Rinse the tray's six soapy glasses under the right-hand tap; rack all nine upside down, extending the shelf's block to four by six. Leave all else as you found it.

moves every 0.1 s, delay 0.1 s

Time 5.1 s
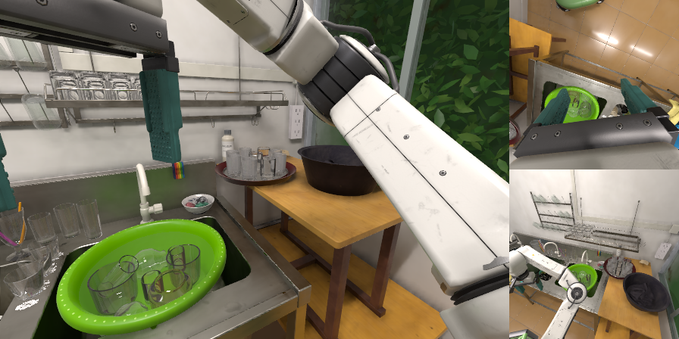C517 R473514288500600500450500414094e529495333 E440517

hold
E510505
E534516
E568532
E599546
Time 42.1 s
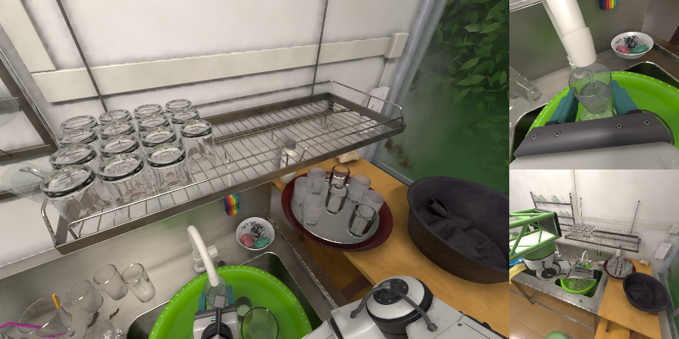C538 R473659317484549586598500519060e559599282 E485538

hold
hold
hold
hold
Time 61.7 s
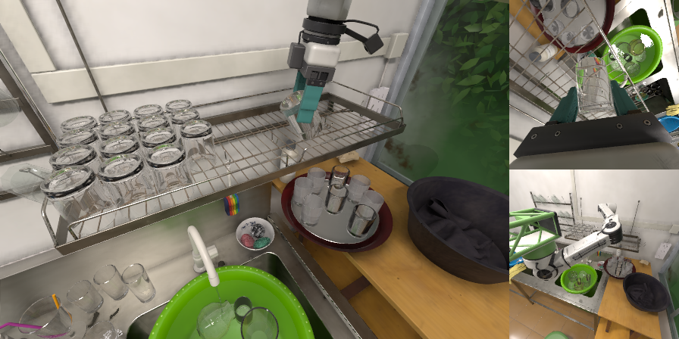C538 R521549358484599502502503400059e589504295 E485538

R467501477500508517500e519514495
R462503476501509517500e518515495
R458505473501509517500e515515496
R456507471502509517500e512514497
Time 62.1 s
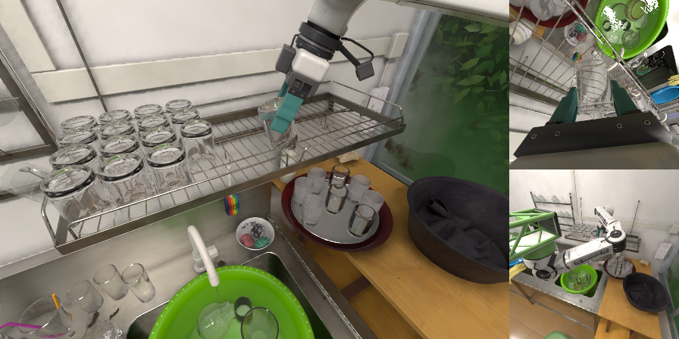C538 R508549349461592506489502401059e598511293 E485538

R454508470503509517500e509513498
R455509471503509516500e504513501
R461508474502508514500e500512503
R469505480502506511500e497511504
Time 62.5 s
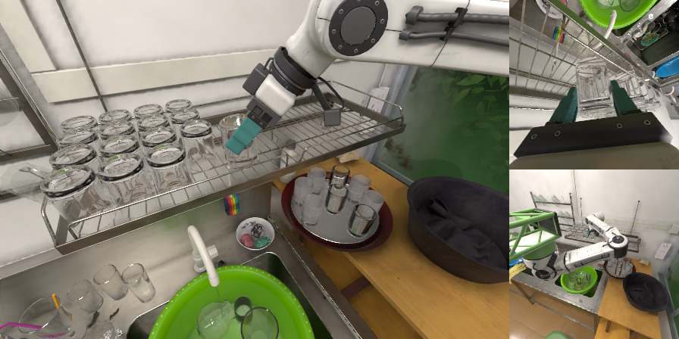C538 R489553337442580516475501403059e601516292 E485538

R482503488501503506500e498508503
Re499502501
hold
hold
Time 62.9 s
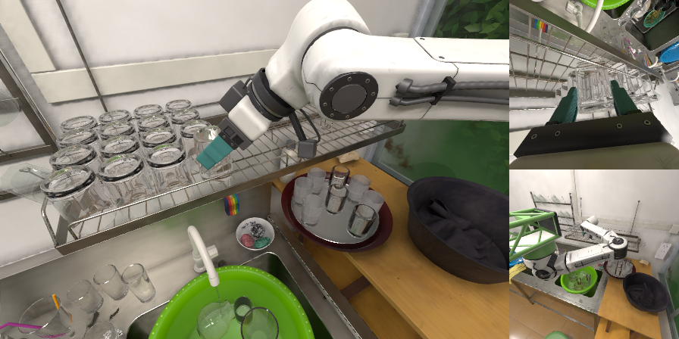C538 R481555331435573520470500405059e601519293 E485538

hold
hold
R497503499
R493506498
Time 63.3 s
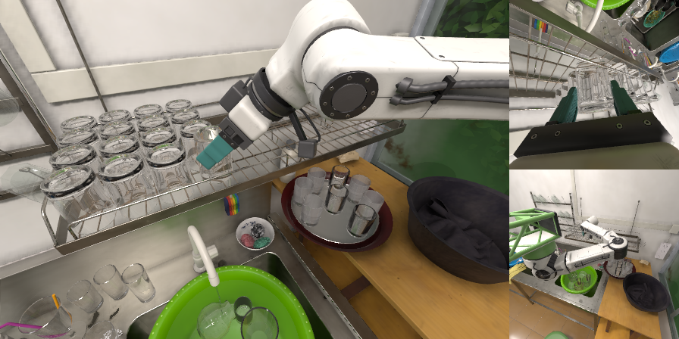C538 R481554331435573520470500405059e601519293 E485538

R493507498
R495505499500500500510
R498503499500500500507
hold
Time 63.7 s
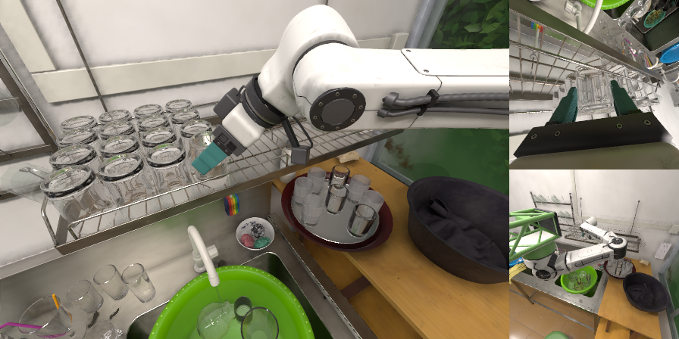C538 R478557331435573520470500405059e599520295 E485538

hold
R500499500
hold
hold
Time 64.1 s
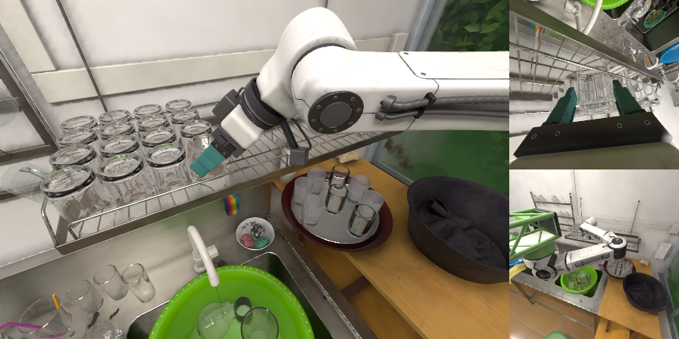C538 R478557330435573520470500405066e599520295 E485538

hold
hold
R509488497
R518477494500499500510
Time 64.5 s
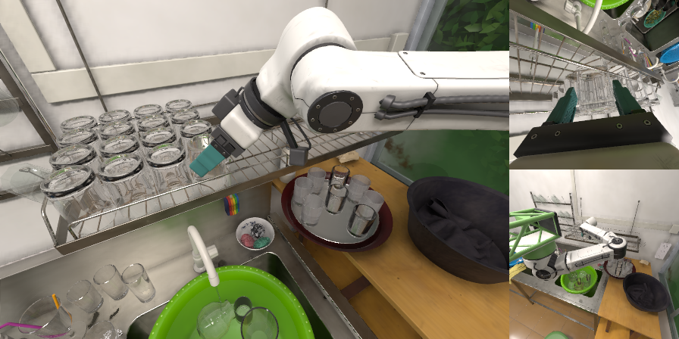C538 R478557330435573520470500405066e599520295 E485538

R528473493500497498500
R534478492500494495500e521484482
R543487492500490491500e522487481
R549496492500487488500e521493482
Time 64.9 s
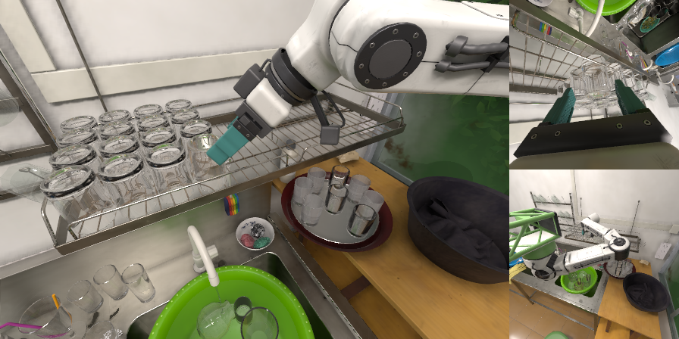C538 R489548328437575518474501403076e606515289 E485538

R552500492499485487500e518497484
R552500492499484487500e516497485
R552501493500485486500e514496486
R552502494500485486500e513495486
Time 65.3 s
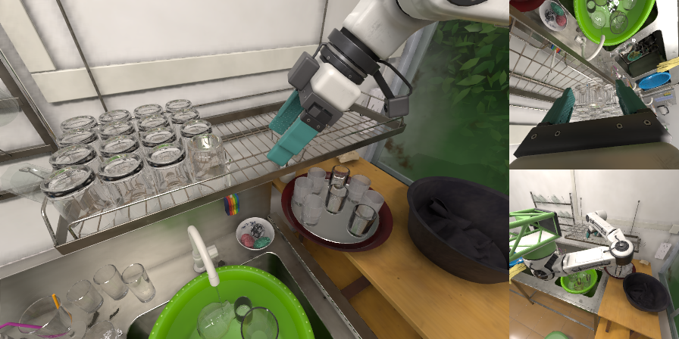C538 R510547324448585506495504400076e615513281 E485538

R549505494500485486500e510495488
R546509496501486485500e508494489
R541514497503487484500e506496492
R538518499504487484500e505496493
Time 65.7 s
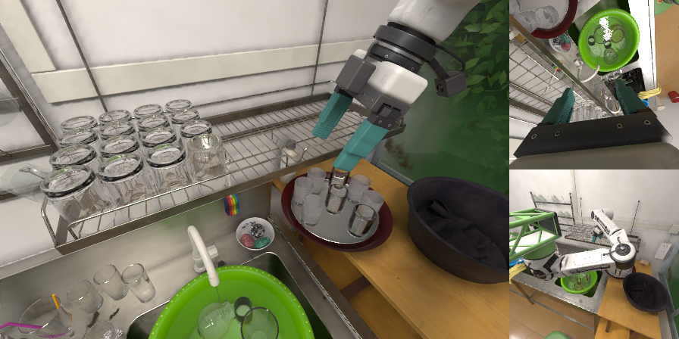C538 R530549322466594498517504401076e619511276 E485538

R532522501505488485500e504496494
R527525503506489485500e502499497
R522530504508489484500e500502501
R517533505509490484500e499503503
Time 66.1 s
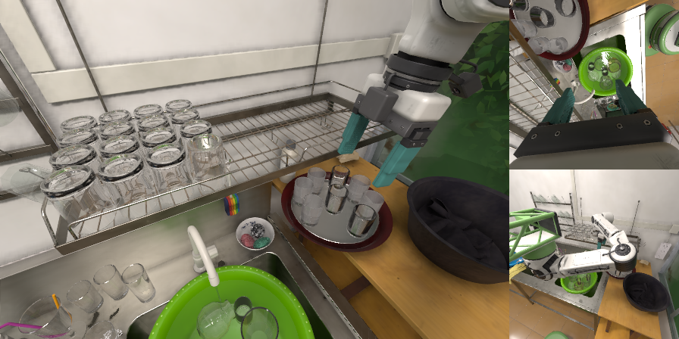C538 R544558322488599501535505406076e621510273 E485538

R514535505509490485500e497504505
R513535506509490485500
R512535507509491485500
R512535507510491485500
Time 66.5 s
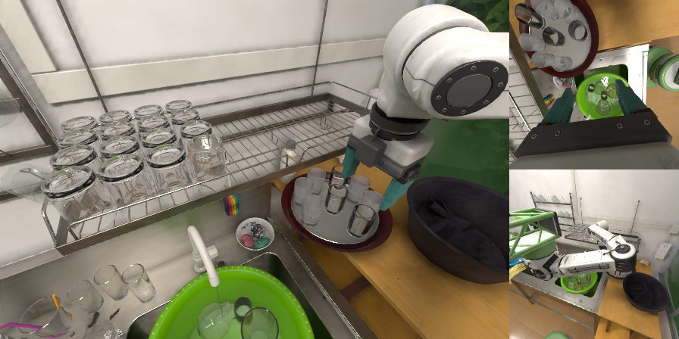C538 R551573325509599513550507414076e621513275 E485538

R512535507510490485500
R512535507510490486500
R510535507510490486500e492512511
R508534508510490486500
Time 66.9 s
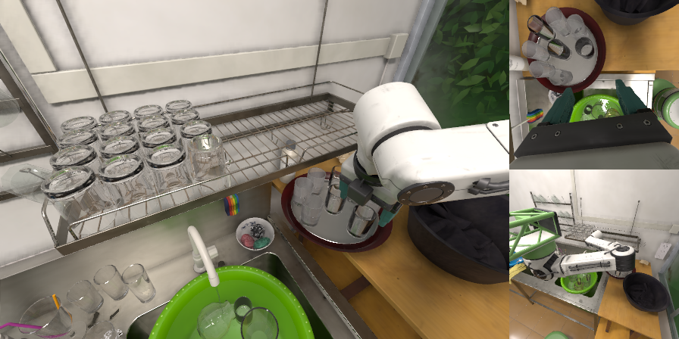C538 R556588328527592529563506422076e618518279 E485538

R503532510510490486500
R498532513511490487500
R492531515512489488500
R486529517512488490500
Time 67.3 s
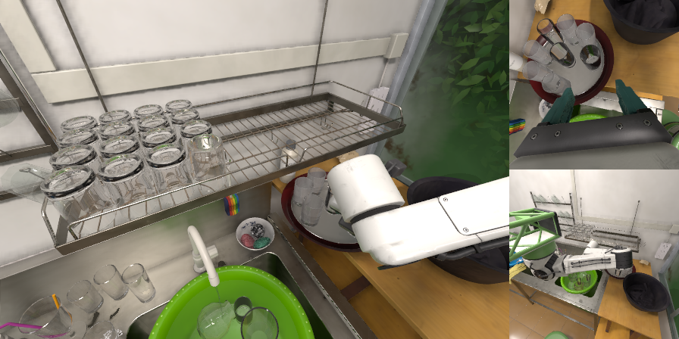C538 R558602332539579546574503433076e612525286 E485538

R479527520512487491500
R474527521512486492500
R470526522512486492500
R469524522512486493500e469530515
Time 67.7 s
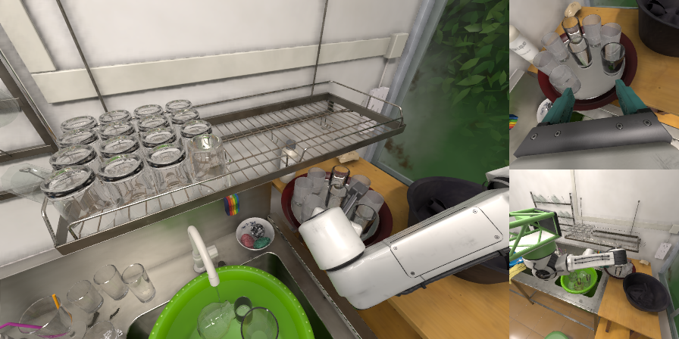C538 R550614340539564566586502448076e601535294 E485538

R472520519511488494500e479532508
R479515514508491496500e487532502
R489508508505495498500e495521499
R496502503
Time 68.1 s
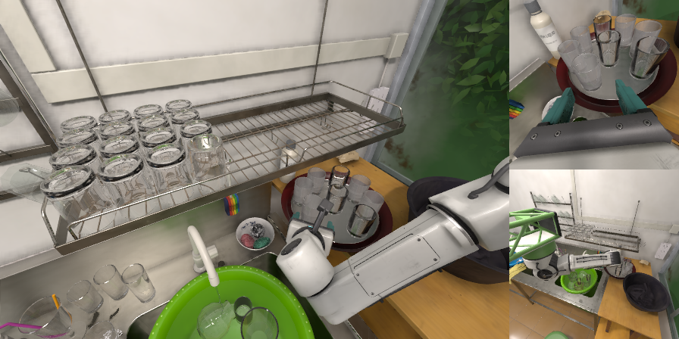C538 R538623348531550581593500464076e591548299 E485538

hold
hold
hold
hold
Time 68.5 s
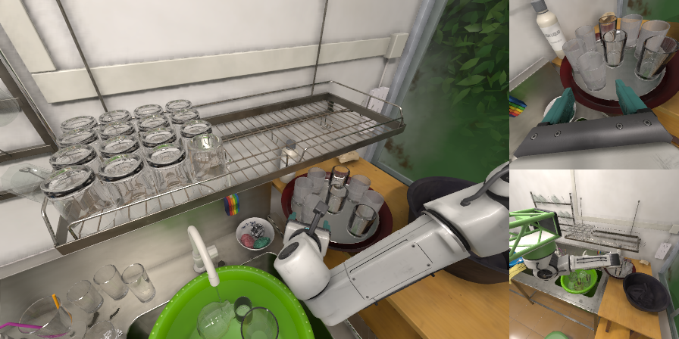C538 R537624349530548582594500465076e591550298 E485538

R504502510e505504497
R508505521e510512493
R510508526e513521489
R510509525e513526487
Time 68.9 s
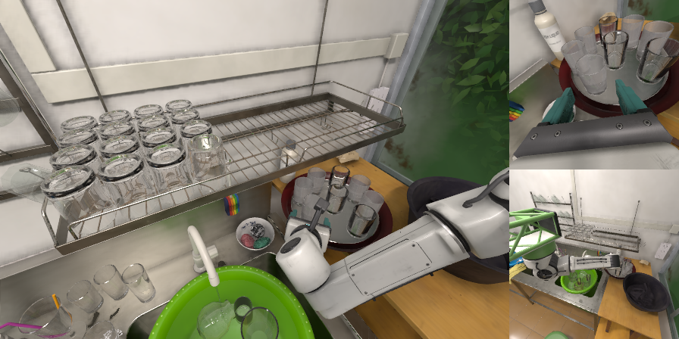C538 R539625353530548582594500465076e593552297 E485538

R508508520e510524488
R506508515e504515493
R505507513e500506498
R504507512e498503500
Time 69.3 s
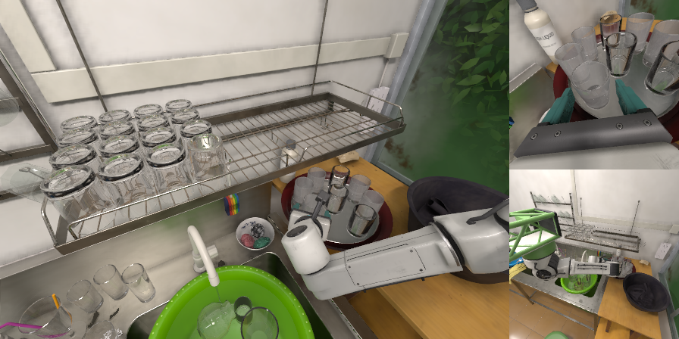C538 R542628362530548582594500465076e596561293 E485538

R503504507
hold
hold
R500500500500500500460
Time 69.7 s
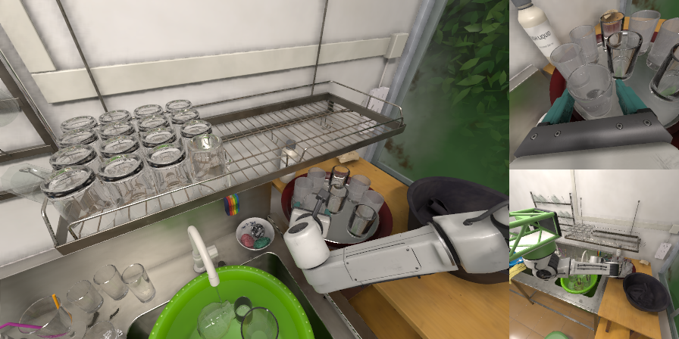C538 R543631366530548582594500465076e596562293 E485538

R500500500500500500460
R500500499500500500460
R500499499
hold
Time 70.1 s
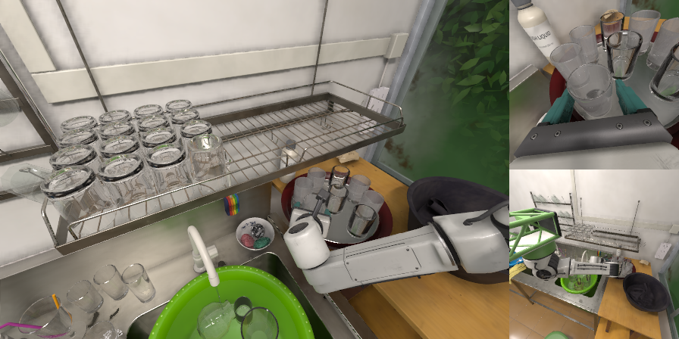C538 R543631365530548582594500465076e596562293 E485538

R500499500500500500460
R500500500500500500460
R500500500500500500490
R500500500500500500490
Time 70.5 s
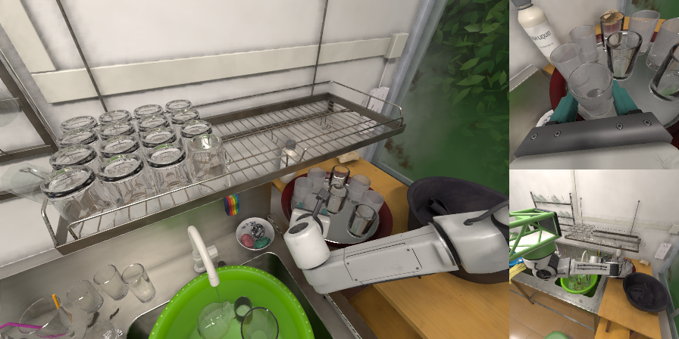C538 R543631365530548582594500465060e596562293 E485538

R500500500500500500490
hold
hold
hold
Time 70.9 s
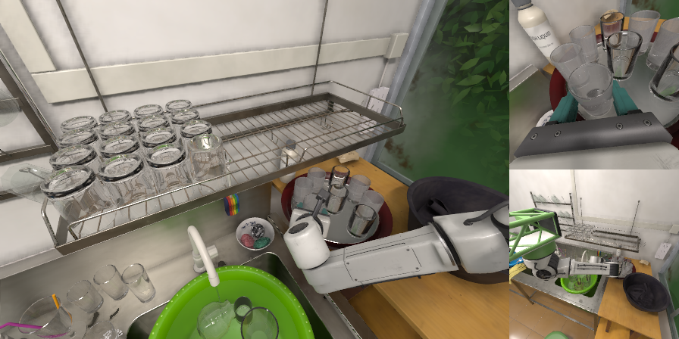C538 R543631365530548582594500465060e596562293 E485538

hold
hold
R499486496
R496473490
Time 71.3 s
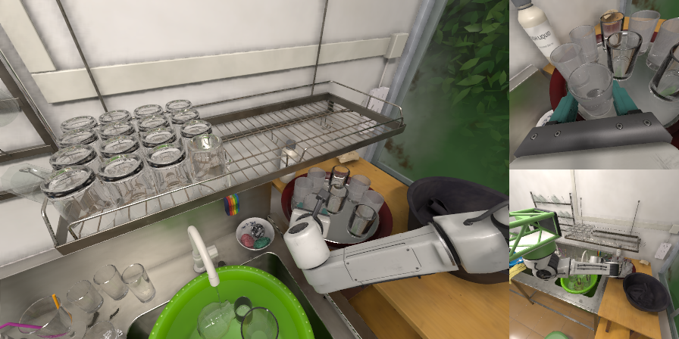C538 R543631365530548582594500465060e596562293 E485538

R491471476500499500500
R486479461500498500500
R484488452500494500500
R483495449500489499500
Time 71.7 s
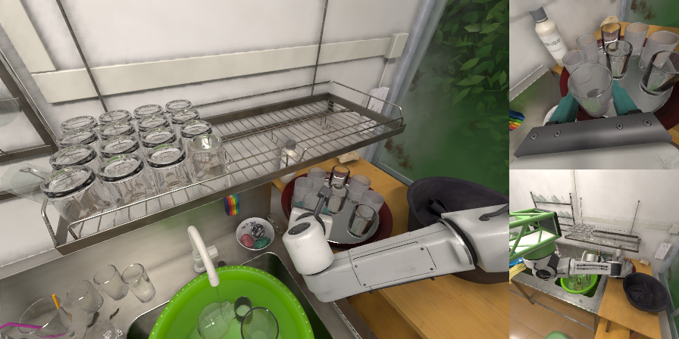C538 R540621356529549583594500467060e599558292 E485538

R480503450500486500500
R476510452500484500500e502513494
R470519457500485500500e499535487
R466525463500487500500e495553479
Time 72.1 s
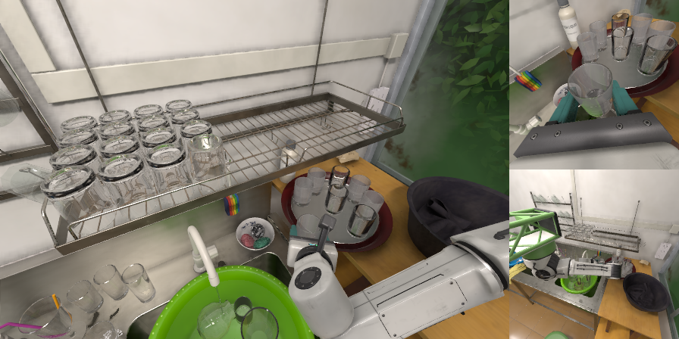C538 R531621335513549586599500485060e602561290 E485538

R463530470500490500500e487554481
R462532475501491500500e476541491
R461534478500492500500
R462535479500493500500
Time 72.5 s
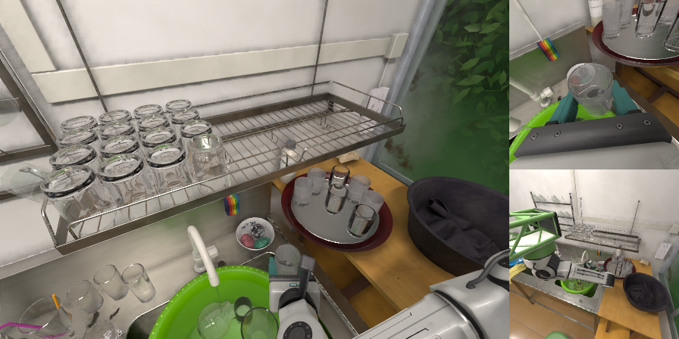C538 R516633322499548588600500501060e596581283 E485538

R462535479500493500500
R461534479500493500500
R459532484500493500500
R456530491500494501500
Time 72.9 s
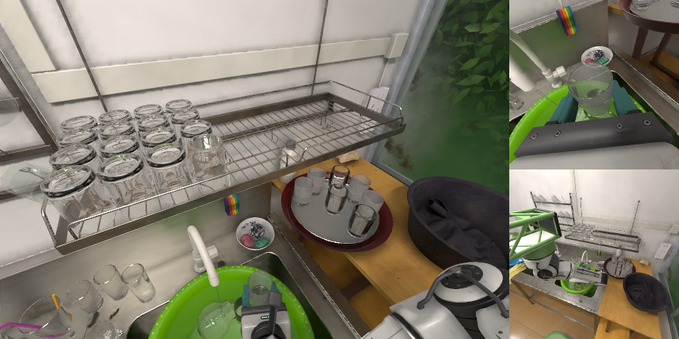C538 R500648313490548587599499511060e582592283 E485538

R454524503499495501500
R455517513499497500500
R462509518
R471504517
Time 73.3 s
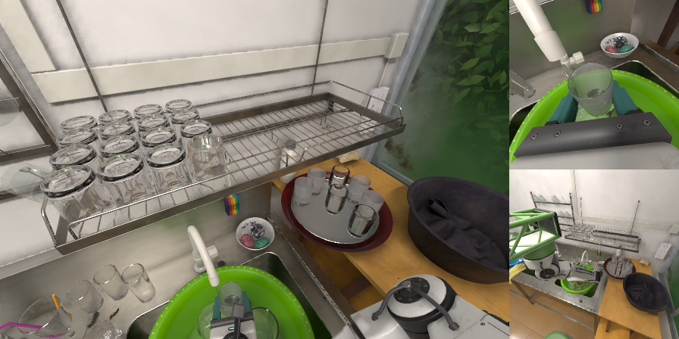C538 R481659313484549586598500518060e565598282 E485538

R485501511
R495499504
hold
hold
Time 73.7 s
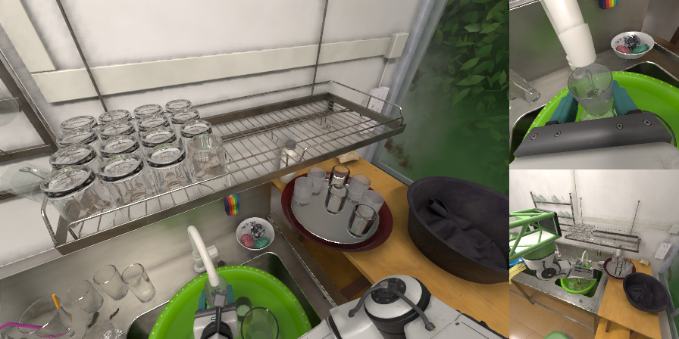C538 R473660318484549586598500518060e558599282 E485538

hold
hold
hold
hold
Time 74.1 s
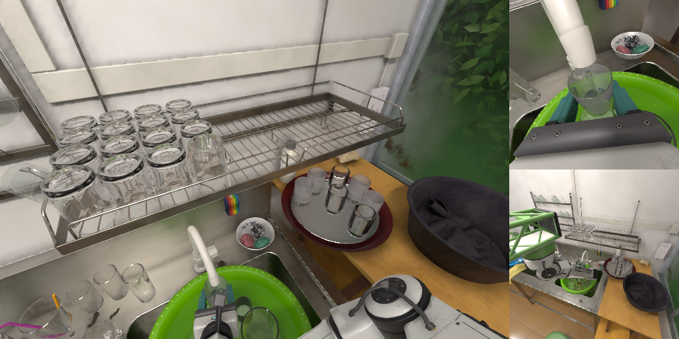C538 R473660318484549586598500518060e558599282 E485538

hold
hold
hold
hold
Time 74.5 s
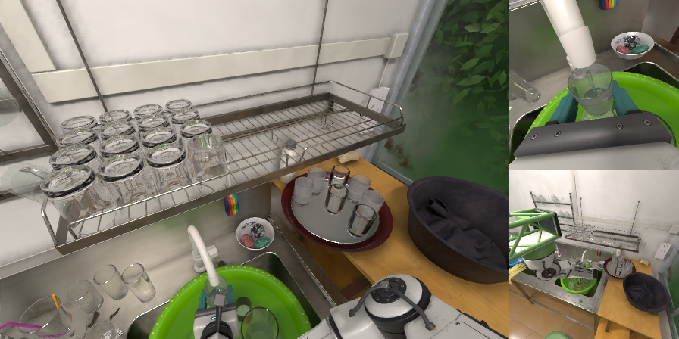C538 R473660318484549586598500518060e558599282 E485538

hold
hold
hold
hold
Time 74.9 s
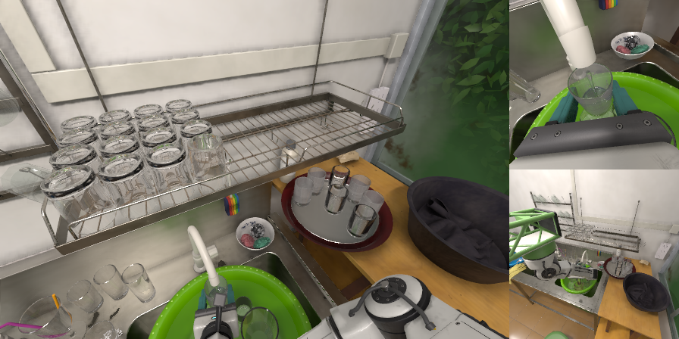C538 R473660318484549586598500518060e558599282 E485538

hold
hold
hold
hold
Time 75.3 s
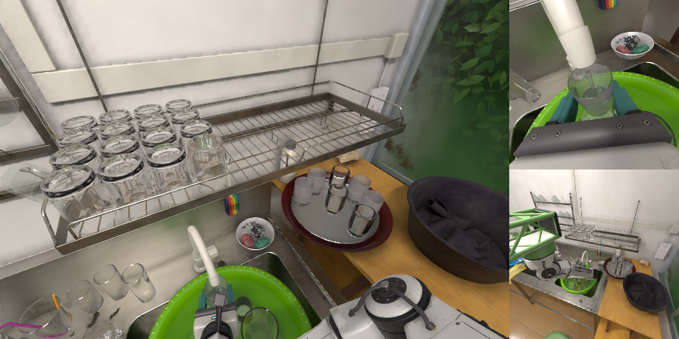C538 R473660318484549586598500518060e558599282 E485538

hold
hold
hold
hold
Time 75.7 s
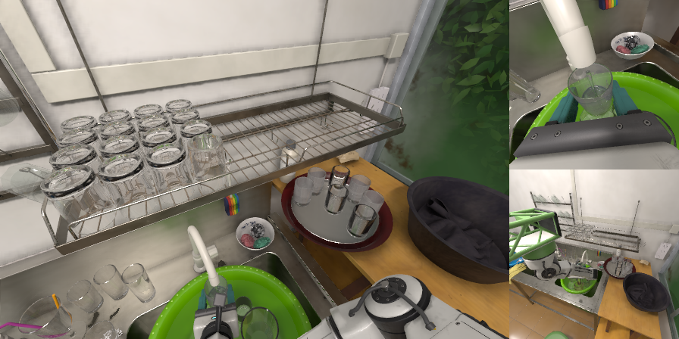C538 R473660318484549586598500518060e558599282 E485538

hold
hold
hold
hold
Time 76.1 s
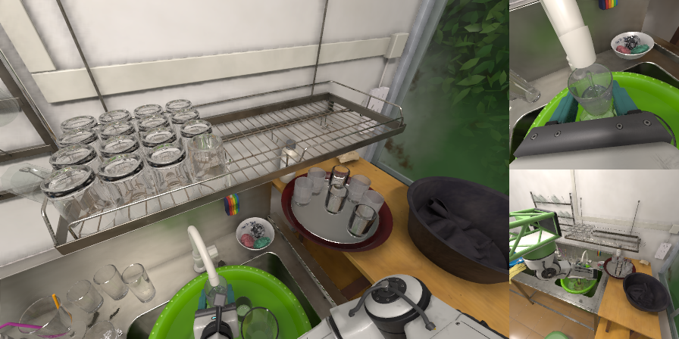C538 R473660318484549586598500518060e558599282 E485538

hold
hold
hold
hold
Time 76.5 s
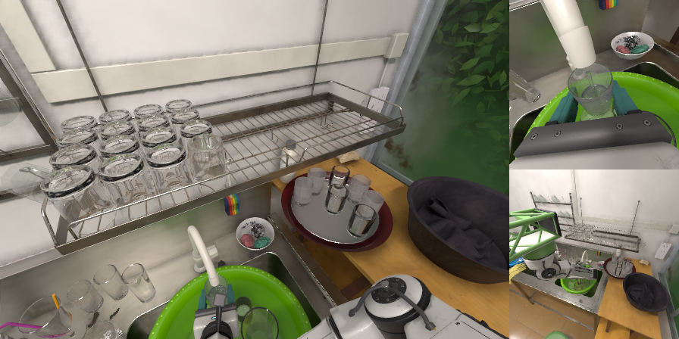C538 R473660318484549586598500518060e558599282 E485538

hold
hold
hold
hold
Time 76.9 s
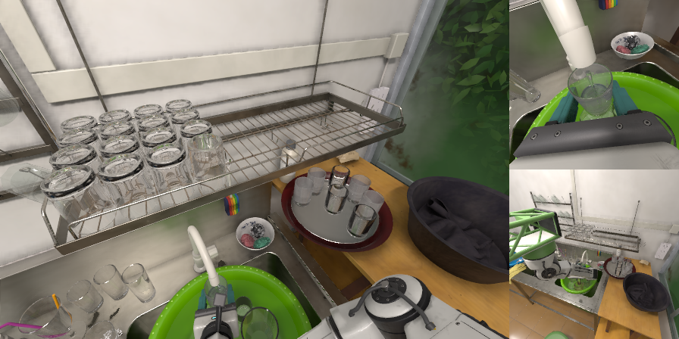C538 R473660318484549586598500518060e558599282 E485538

hold
hold
hold
hold
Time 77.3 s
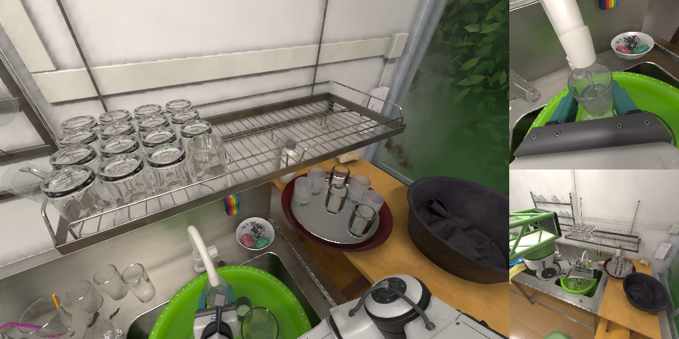C538 R473660318484549586598500518060e558599282 E485538

hold
hold
hold
hold
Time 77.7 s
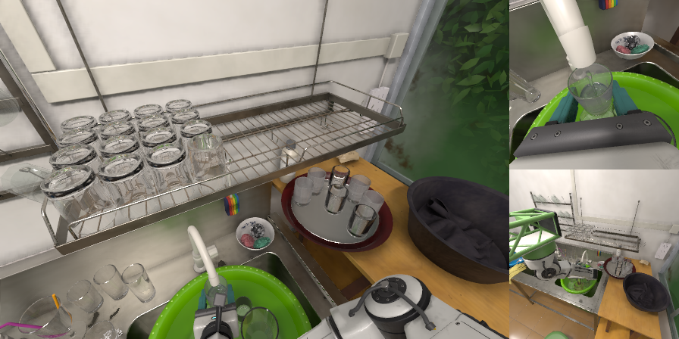C538 R473660318484549586598500518060e558599282 E485538

hold
hold
hold
hold
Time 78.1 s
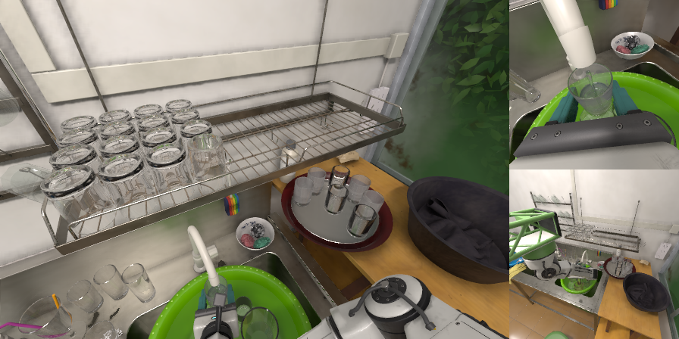C538 R473660318484549586598500518060e558599282 E485538

hold
hold
hold
hold
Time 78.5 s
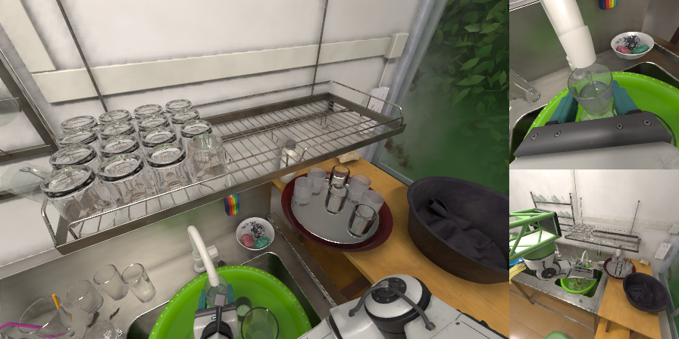C538 R473660318484549586598500518060e558599282 E485538

hold
hold
hold
hold
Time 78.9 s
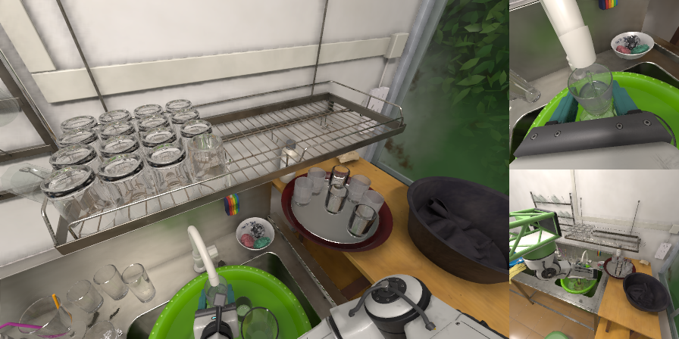C538 R473660318484549586598500518060e558599282 E485538

hold
hold
hold
hold
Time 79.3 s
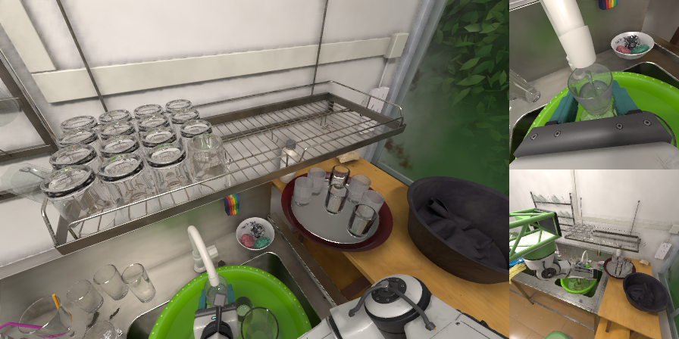C538 R473660318484549586598500518060e558599282 E485538

hold
R500499500
hold
hold
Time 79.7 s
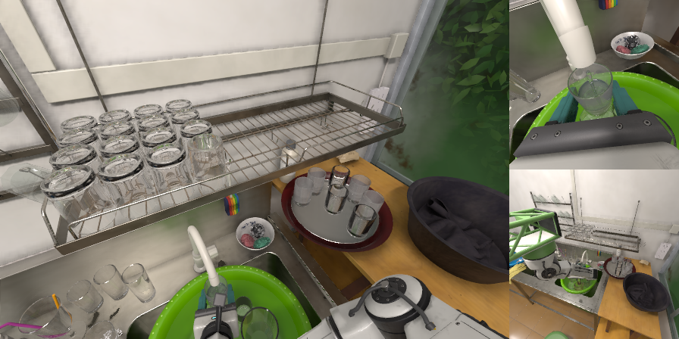C538 R473660318484549586598500518060e558599282 E485538

hold
hold
hold
hold
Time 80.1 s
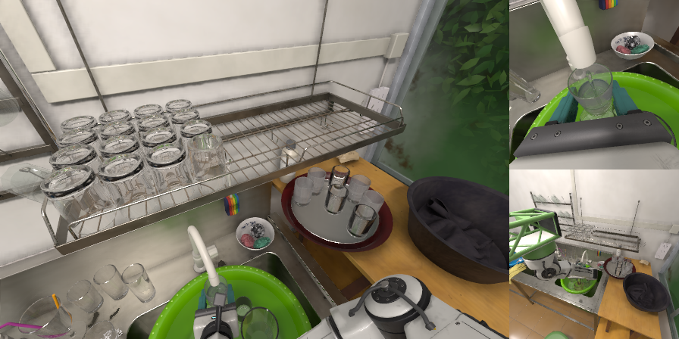C538 R473660318484549586598500518060e558599282 E485538

hold
hold
hold
hold
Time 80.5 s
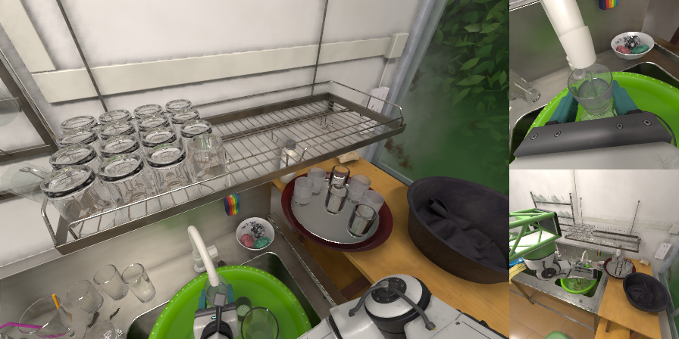C538 R473660318484549586598500518060e558599282 E485538

hold
hold
hold
hold
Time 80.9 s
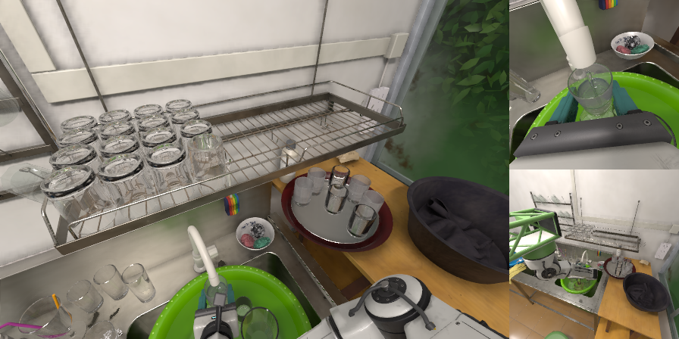C538 R473660318484549586598500518060e558599282 E485538

hold
hold
hold
hold
